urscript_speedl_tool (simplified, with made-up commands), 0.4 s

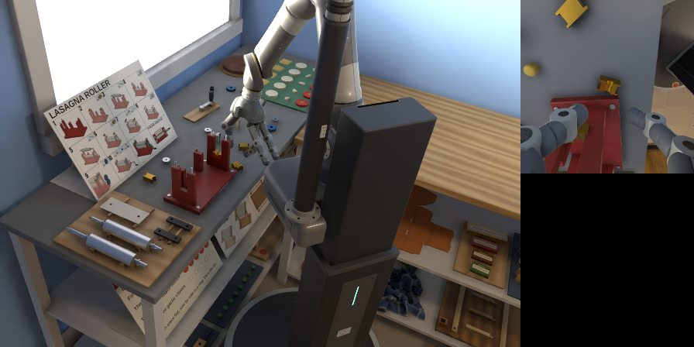R 2 920 1312, -16 97 -17, 82 3 -57, 46, tips 0 -36 176, 30 125 157, 0 34 178, -30 125 157. Base. Camera 1870, 5 62 79, 100 -8 0

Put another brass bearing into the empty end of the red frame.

speedl(in_tool([0.022, 0.005, 0.091, 0.03, -0.07, 0.54]), a=5)
rq_move(177)
set_thumb([0.000, 0.000, 0.000])
set_index([0.000, 0.000, 0.000])
set_middle([0.000, 0.000, 0.000])
set_ring([0.000, 0.000, 0.000])
set_base([0.000, 0.000, 0.000])
